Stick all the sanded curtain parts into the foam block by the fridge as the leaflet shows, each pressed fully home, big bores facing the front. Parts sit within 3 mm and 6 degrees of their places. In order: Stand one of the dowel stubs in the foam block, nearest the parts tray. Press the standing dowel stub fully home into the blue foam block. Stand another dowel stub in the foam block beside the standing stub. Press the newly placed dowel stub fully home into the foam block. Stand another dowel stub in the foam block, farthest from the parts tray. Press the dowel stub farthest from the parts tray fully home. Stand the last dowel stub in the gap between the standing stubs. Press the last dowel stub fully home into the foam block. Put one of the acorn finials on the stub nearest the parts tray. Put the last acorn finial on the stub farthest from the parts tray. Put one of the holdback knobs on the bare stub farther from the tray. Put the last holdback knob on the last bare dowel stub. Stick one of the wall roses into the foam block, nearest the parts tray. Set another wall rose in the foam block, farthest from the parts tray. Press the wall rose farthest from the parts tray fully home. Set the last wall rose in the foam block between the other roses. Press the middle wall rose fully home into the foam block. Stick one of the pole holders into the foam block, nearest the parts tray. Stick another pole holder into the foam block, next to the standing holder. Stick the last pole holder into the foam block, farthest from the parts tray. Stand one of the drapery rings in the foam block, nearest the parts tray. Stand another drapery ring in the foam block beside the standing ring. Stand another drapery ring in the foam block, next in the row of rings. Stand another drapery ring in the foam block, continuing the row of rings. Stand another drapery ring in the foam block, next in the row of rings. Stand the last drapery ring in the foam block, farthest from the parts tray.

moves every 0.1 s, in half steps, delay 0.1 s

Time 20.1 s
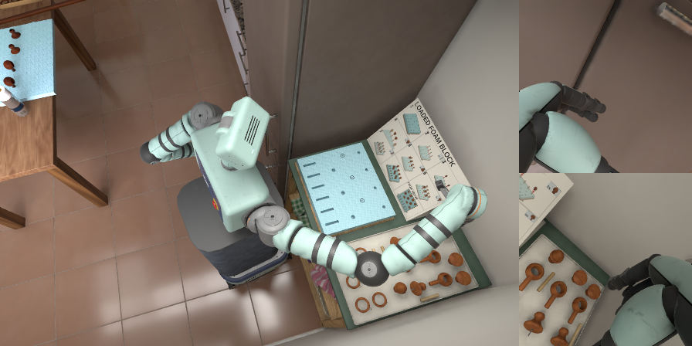C566 R635748317474596487596528508060t513489603i513588604m505536562e570730282 L446883459503594533408516465081t513510603i518411604m503410605e384792405

hold
hold
hold
hold
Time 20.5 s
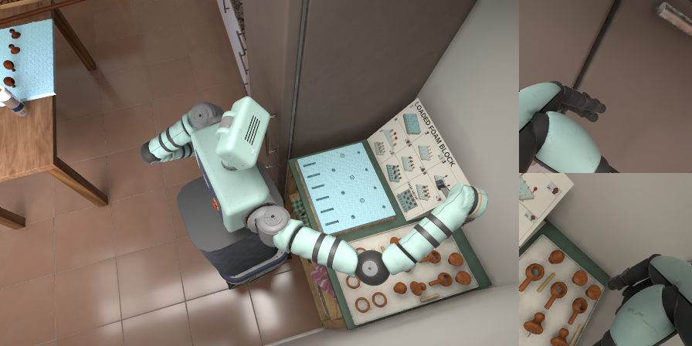C566 R636748317473595487596528508060t513489603i513588604m505536562e570730283 L446883459503594533408516465081t513510603i518411604m503410605e384792405

R484492500501480498500
R473490501504458493500
R472492497506448492500
R476494496507444494500
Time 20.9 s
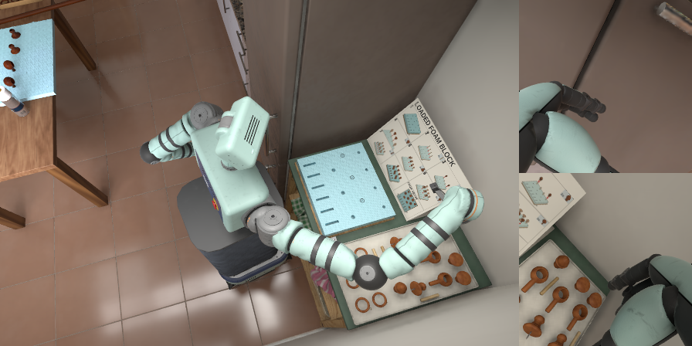C566 R633747317478596484594525524060t513489603i513588604m505536562e568731278 L446883459503594533408516465081t513510603i518411604m503410605e384792405

R478496495507444496500
R480496495509444495500
R481496497509444495500
R481498497510444497500
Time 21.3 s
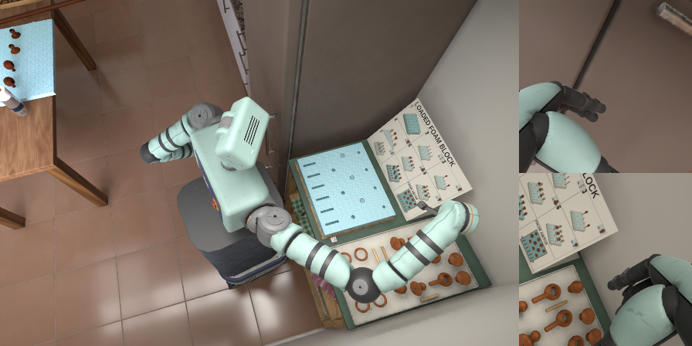C566 R629747316490598483576518562060t513489603i513588604m505536562e564733271 L446883459503594533408516465081t513510603i518411604m503410605e384792405

R480498495510444497500
R480498495510444499500
R482504494509444502500
R482518496509444502500
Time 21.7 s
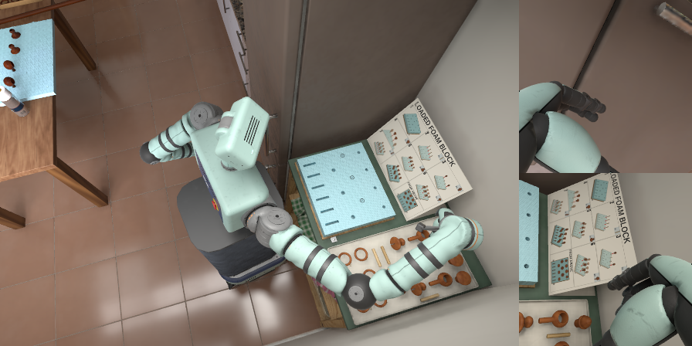C566 R625747315500599488543511590060t513489603i513588604m505536562e562736268 L446883459503594533408516465081t513510603i518411604m503410605e384792405

R482548496509446502500
R484578496507452502500
R489594497507460502500
R491598498505470503500
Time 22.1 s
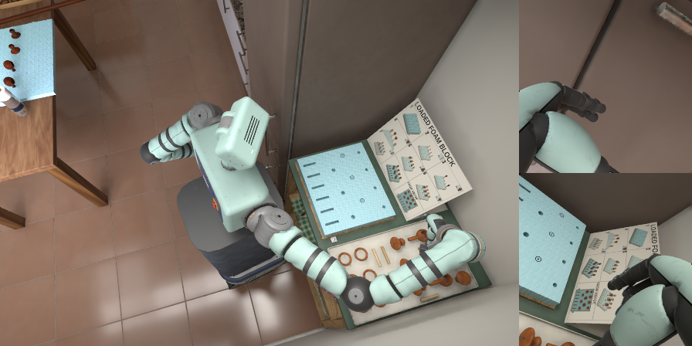C566 R622758314502600495503505600060t513489603i513588604m505536562e562741267 L446883459503594533408516465081t513510603i518411604m503410605e384792405

R491598498503478503500
R494600500502482501500
R494600502501486502500
R494600502501488502500
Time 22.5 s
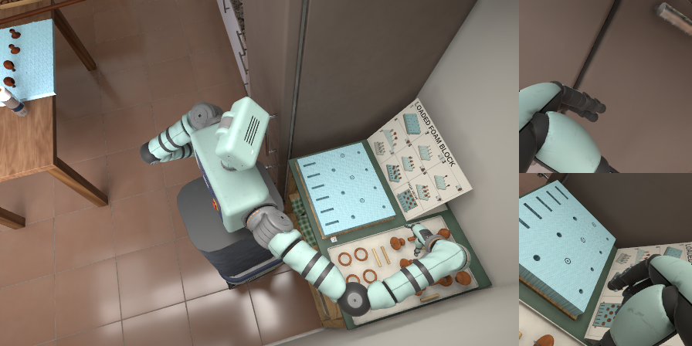C566 R620781313501600499484501599060t513489603i513588604m505536562e561751265 L446883459503594533408516465081t513510603i518411604m503410605e384792405

R496598501500490500500
R498598501500492500500
R498598501500494500500
R496600501500496500500
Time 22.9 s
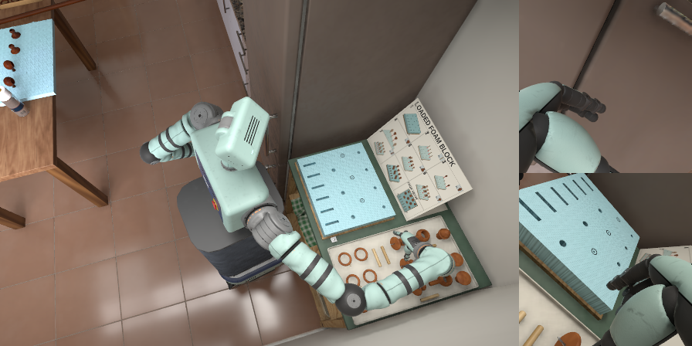C566 R620804313500600500476500597060t513489603i513588604m505536562e561763265 L446883459503594533408516465081t513510603i518411604m503410605e384792405

R496596501500496500500
R498592501
R499584502
R499572502
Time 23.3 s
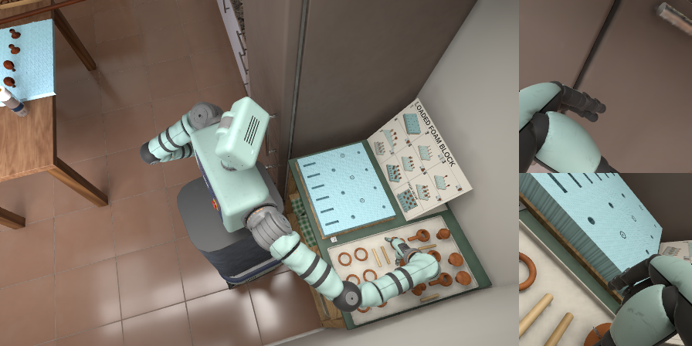C566 R619827313500600500473500596060t513489603i513588604m505536562e561775269 L446883459503594533408516465081t513510603i518411604m503410605e384792405

R499540502
R498510501499498498500
hold
hold
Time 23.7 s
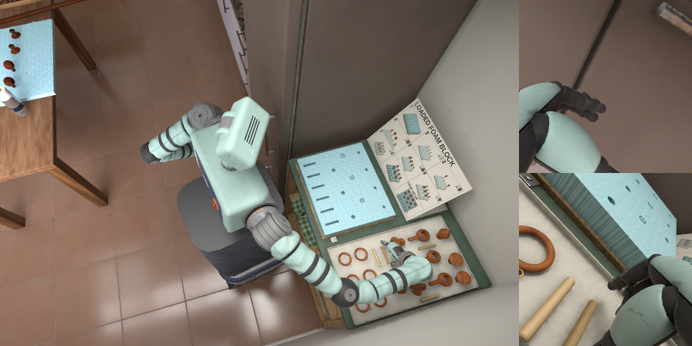C566 R619838313500600500472500596060t513489603i513588604m505536562e561781271 L446883459503594533408516465081t513510603i518411604m503410605e384792405

hold
hold
R501496502
R502496501
hold
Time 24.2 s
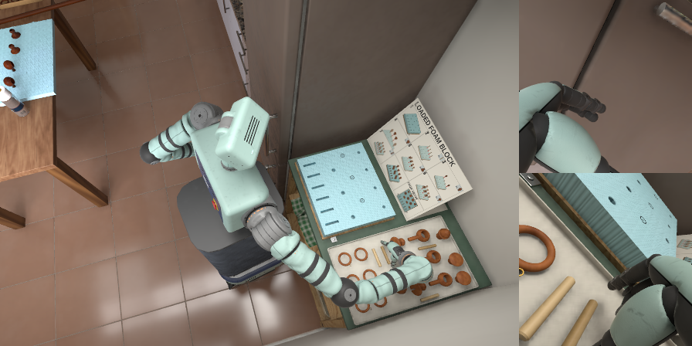C566 R620837313500600500472500596060t513489603i513588604m505536562e561781271 L446883459503594533408516465081t513510603i518411604m503410605e384792405

hold
hold
R501512502500502500500
R501528502
R500530500
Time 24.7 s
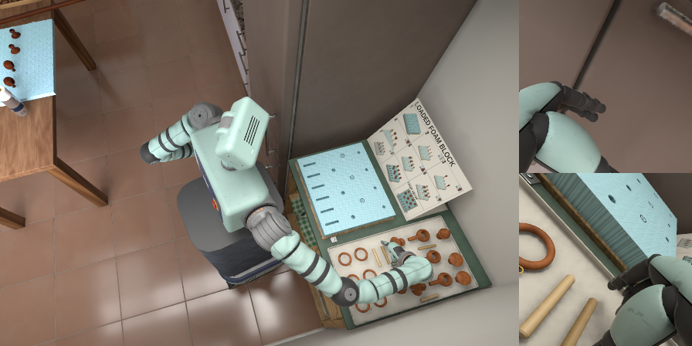C566 R620839313500600500473500596060t513489603i513588604m505536562e561781272 L446883459503594533408516465081t513510603i518411604m503410605e384792405

R500524500500500500500
R499514502
hold
R498496501
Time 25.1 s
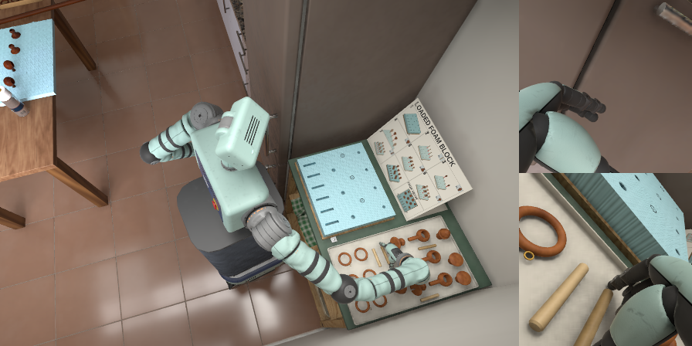C566 R620845313500600500473500596060t513489603i513588604m505536562e561784275 L446883459503594533408516465081t513510603i518411604m503410605e384792405

hold
hold
R499498502
R499500502
hold
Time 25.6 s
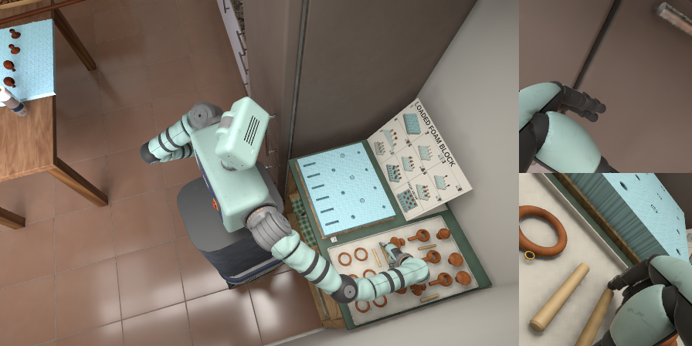C566 R620845313500600500473500596060t513489603i513588604m505536562e561784275 L446883459503594533408516465081t513510603i518411604m503410605e384792405

hold
Rt500503501i500497501
R500498500t500505501i500495501
Ri500495501
Rt500505501i500495500
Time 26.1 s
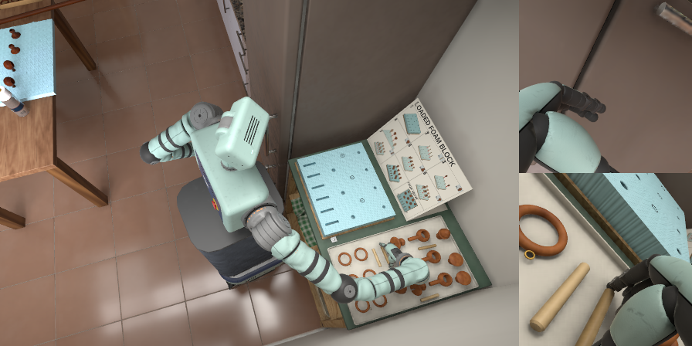C566 R620845313500600500473500596056t513492604i513584605m505536562e561785275 L446883459503594533408516465081t513510603i518411604m503410605e384792405

Rt500507498i500497499
Rt500506500i500501500
Rt500506502i500496501m500500499
Rt500508503i500490502m501500497
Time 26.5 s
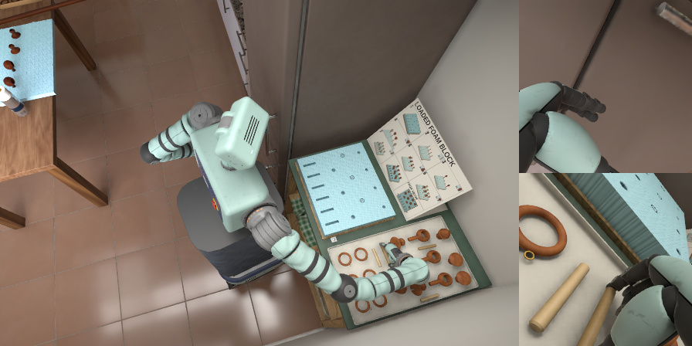C566 R620845313500600500473500596051t513497603i512584605m505536562e561785275 L446883459503594533408516465081t513510603i518411604m503410605e384792405

Rt500509502i501488502
R498494501m500500497
R500486500t500510501m500500497
R500480500
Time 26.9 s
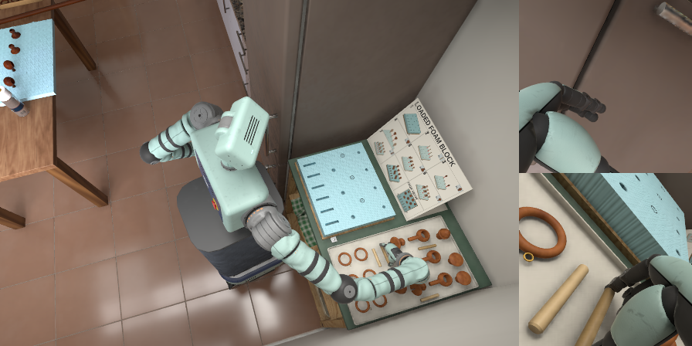C566 R620844313500600500473500596049t513497605i513581606m505536559e561784274 L446883459503594533408516465081t513510603i518411604m503410605e384792405

R498478501m500500497
R498484501
hold
Rm500500498
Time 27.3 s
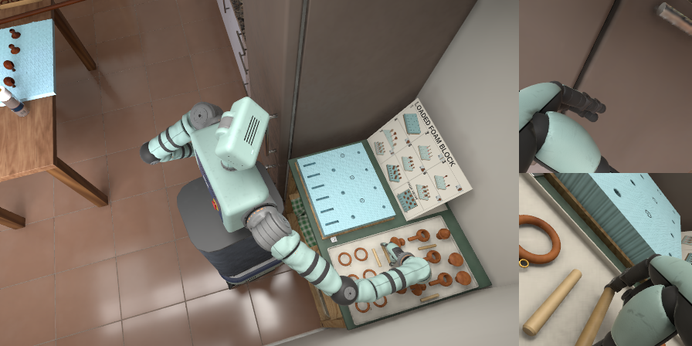C566 R620841313500600500473500596049t513497605i513581606m505536556e561783273 L446883459503594533408516465081t513510603i518411604m503410605e384792405

hold
R499494502
R497476505t501510501m500501499
R492454510500498500500e500472484
R481438524500494500500
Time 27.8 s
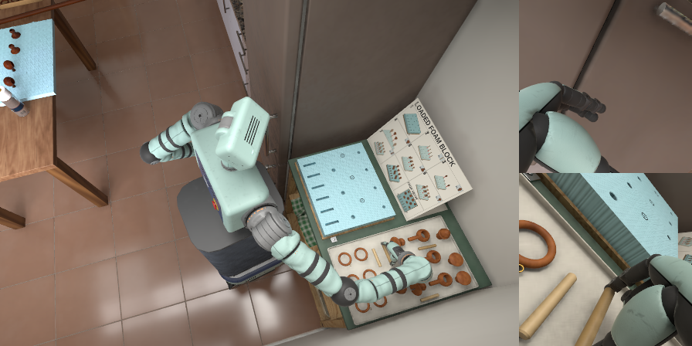C566 R620838314500600500473500596049t513497605i513581606m505537554e561782272 L446883459503594533408516465081t513510603i518411604m503410605e384792405

R470432541500492500500
R458440559501488502500
R448454570501484502500
R444470577500484500500
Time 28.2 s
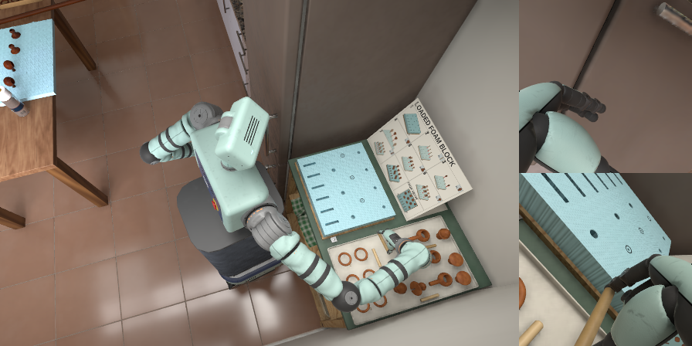C566 R612825324500600500465500594050t513497605i513581606m505537553e561775268 L446883459503594533408516465081t513510603i518411604m503410605e384792405

R443482579500484500500
R443490579501482502500
R441494582501482502500
R441496582500482500500
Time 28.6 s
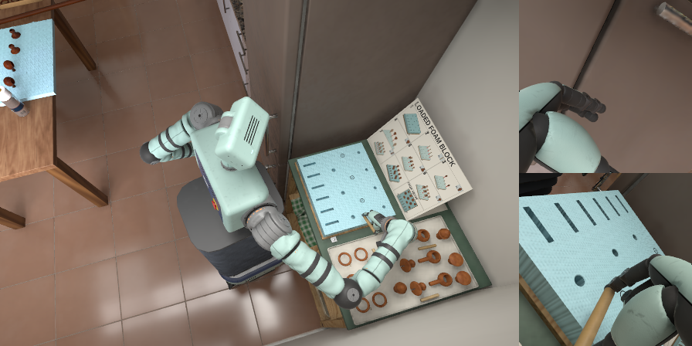C566 R600822341501600499454501589050t513497605i513581606m505537553e562775270 L446883459503594533408516465081t513510603i518411604m503410605e384792405

R441496580500482500500
R441498580501482502500
R443498580502484501500
R443496580502484499500
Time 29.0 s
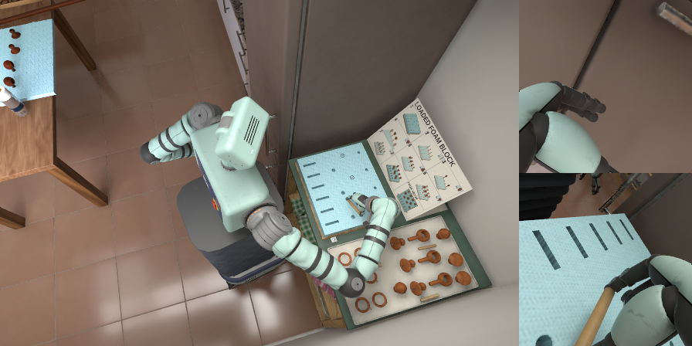C566 R587822359501600499442501581049t513497605i513581606m505537553e566779278 L446883459503594533408516465081t513510603i518411604m503410605e384792405

R443496580500482500500
R444498577500484500500
R450500569502486499500
R465508547502490499500
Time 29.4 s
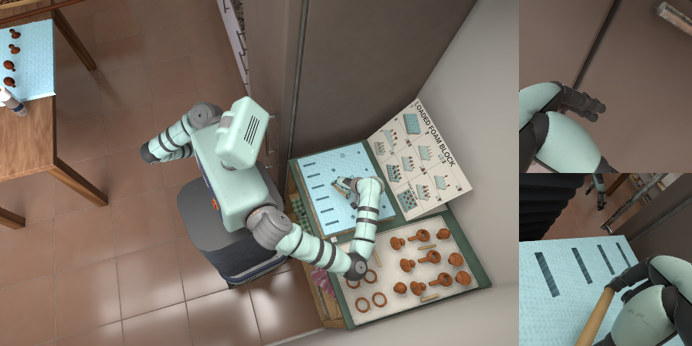C566 R574822376501600498432502574049t513497605i513581606m505537553e571783291 L446883459503594533408516465081t513510603i518411604m503410605e384792405

R481514524500494500500
R492508508
hold
hold
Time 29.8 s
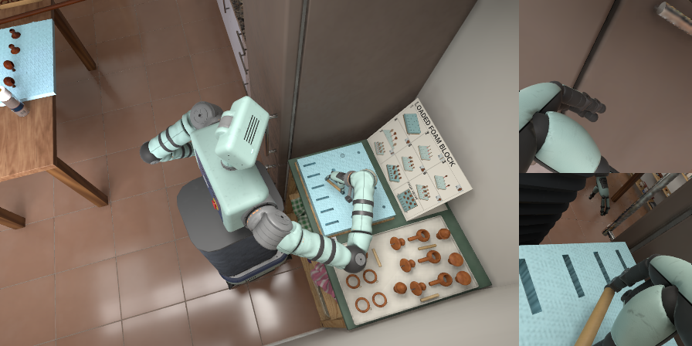C566 R571825381501600498429502571049t513497605i513581606m505537553e572785298 L446883459503594533408516465081t513510603i518411604m503410605e384792405

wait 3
R499498498
hold
hold
Ri499490501m500501499
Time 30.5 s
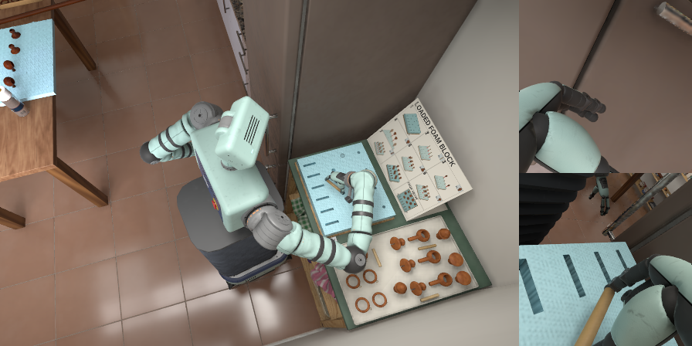C566 R571825381501600499429502571049t513497605i513581606m505537553e572786298 L446883459503594533408516465081t513510603i518411604m503410605e384792405

hold
R500500500
R498514501
R498528499
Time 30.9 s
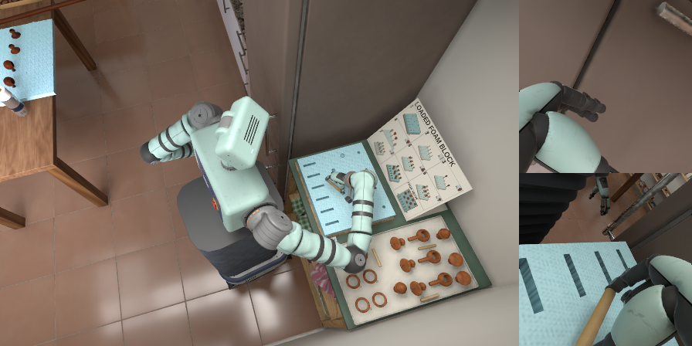C566 R571825381501600499429502571050t513497605i512580606m505538552e572786298 L446883459503594533408516465081t513510603i518411604m503410605e384792405

R499532498500498500500
R499530498
R498516499
hold
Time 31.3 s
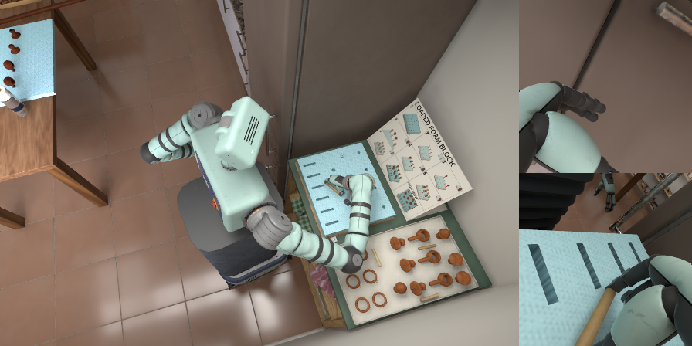C566 R571833381501600499429502570050t513497605i512580606m505538552e570789298 L446883459503594533408516465081t513510603i518411604m503410605e384792405

hold
R500498500
Rt500507501i501493501
Rt500502501i500498501
Rt500499500i500501500
Rt500499500
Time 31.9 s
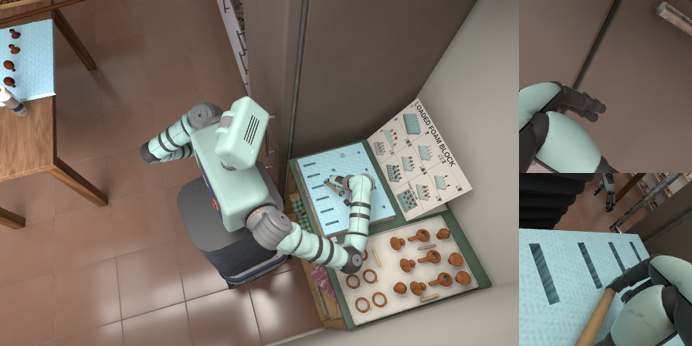C566 R571833381501600499429502570051t513496605i512581606m505538552e569790298 L446883459503594533408516465081t513510603i518411604m503410605e384792405

R498498501t500499500i500501500
Rt500499500i500503499
Rt500497499i500506498m500499502
Rt500496499i501508498m500499505
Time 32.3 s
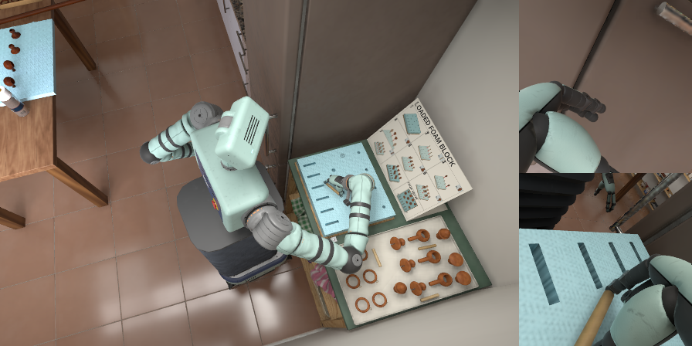C566 R571833381501600499429502570055t513493604i512582606m505538552e569790298 L446883459503594533408516465081t513510603i518411604m503410605e384792405

Ri501509497m500498506
Rt500499500i501509497m500499506
Ri501505498m500500505
Ri500501500
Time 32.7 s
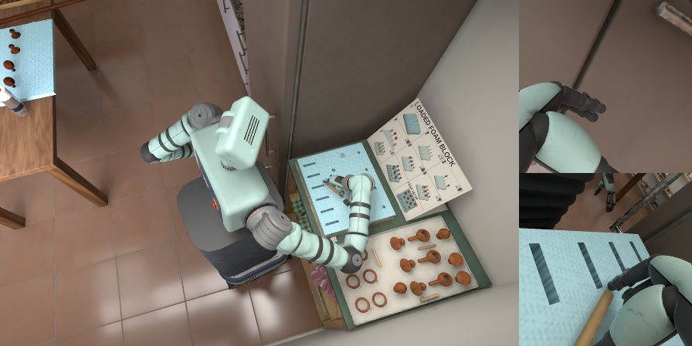C566 R571833381501600499429502570061t513489603i513588604m505536559e569790298 L446883459503594533408516465081t513510603i518411604m503410605e384792405

hold
Ri500498501m500500501
hold
hold
R500488500
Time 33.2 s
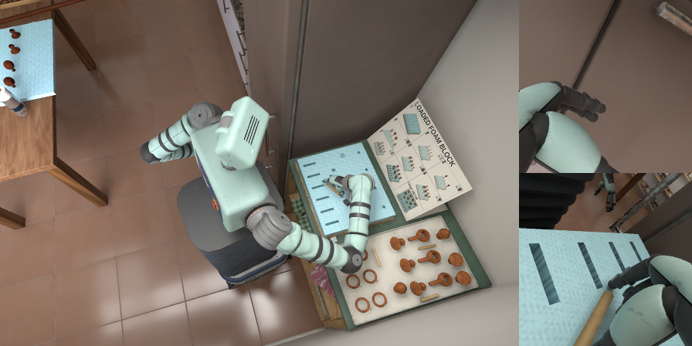C566 R571833381501600499429502570061t513490603i513589604m505537562e569790298 L446883459503594533408516465081t513510603i518411604m503410605e384792405

R500476500
R498464499
R498456501
R498454501
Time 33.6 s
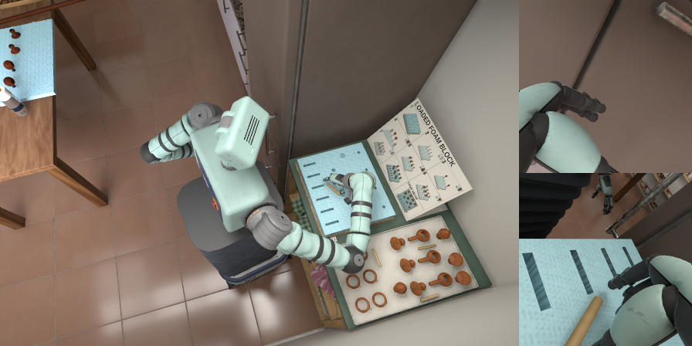C566 R570827381501600499429502570060t513490603i513588604m505537562e571787298 L446883459503594533408516465081t513510603i518411604m503410605e384792405

R500460500
R500476500
hold
hold
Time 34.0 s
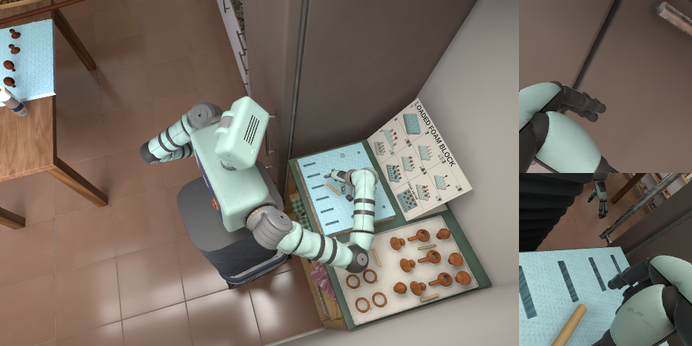C566 R571821381501600499429502570060t513490603i513588604m505537562e573783297 L446883459503594533408516465081t513510603i518411604m503410605e384792405

hold
R501496498497524505500t500505501i500495501
R505494495493546512500t500509500i500490498
R507494494492554515500t500511495i500488493
R507496494492556515500t500513489i500488487
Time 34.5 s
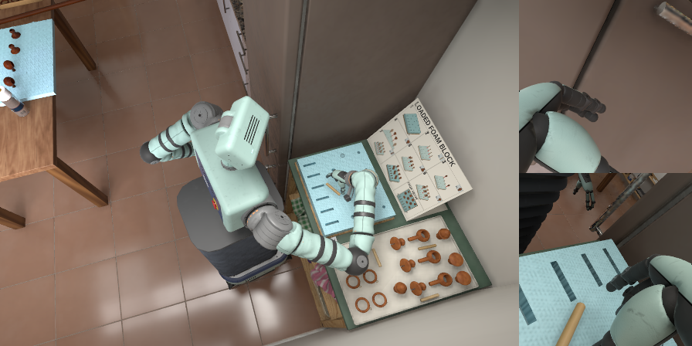C566 R571820381496600496442501581052t513494604i513582605m505537562e572782295 L446883459503594533408516465081t513510603i518411604m503410605e384792405

R507496494494554516500t500511487i500490489e488502472
R509496494496554518500t500511491i500490494
R509498494498554517500t500511495i501490498
R506498492500554516500t500510498i500495499
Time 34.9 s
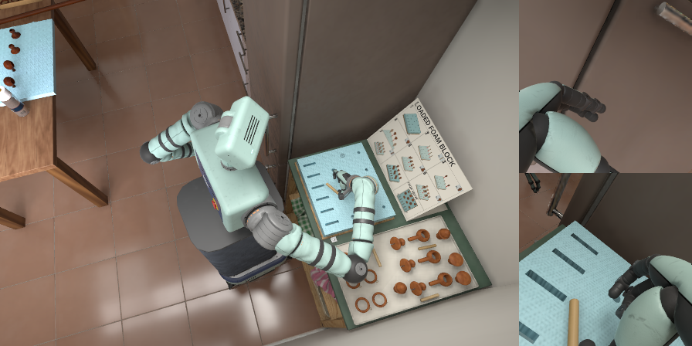C566 R572820379481598495481501598029t514510592i513567592m505537562e570782289 L446883459503594533408516465081t513510603i518411604m503410605e384792405

R506498490502556516500t500504500i500495500
R506500490504554515500t500501500i500495500
R506502492506554515500
R506506492506554515500t500501500i500498500
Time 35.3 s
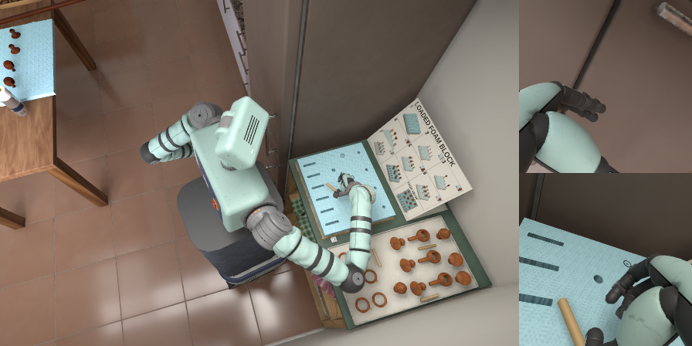C566 R574820378469595507523500597017t513518591i514559592m505537562e567781281 L446883459503594533408516465081t513510603i518411604m503410605e384792405

R504514491509554516500t501504500
R504522491510554514500t501500500i500499500e466532472
R504532493509542510500t500502499i500496499m500500499e464542483
R501540496506528507500t500500499i500499500m500500501
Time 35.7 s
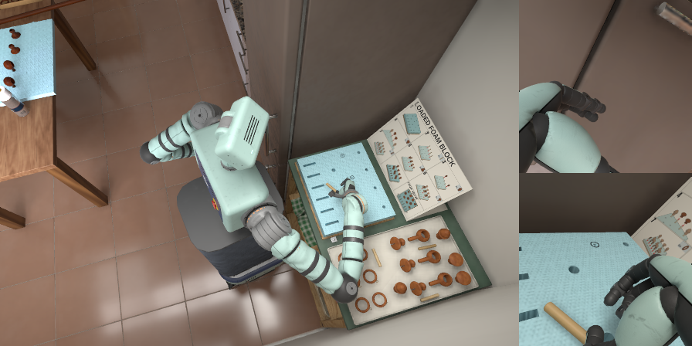C566 R575823377465590527561500579014t514520591i514557592m505537562e561785274 L446883459503594533408516465081t513510603i518411604m503410605e384792405

R499526498502514501500t500503499i500498499m500500499
R500508500500504500500t500502500i500502500m500500501
Rt500501501
hold
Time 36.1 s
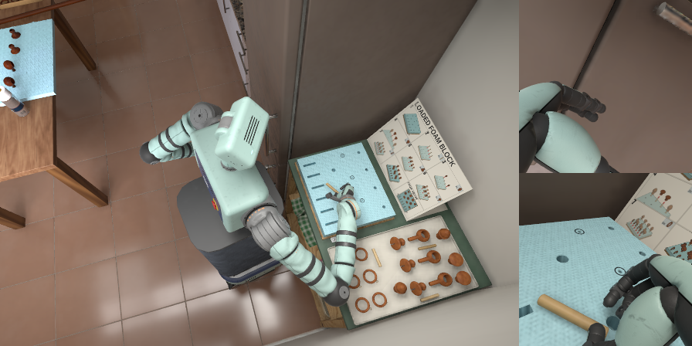C566 R575829376467588534571500571011t514522590i515555591m505536562e556791273 L446883459503594533408516465081t513510603i518411604m503410605e384792405

R500500500
R501512502
R501526502
R501530502
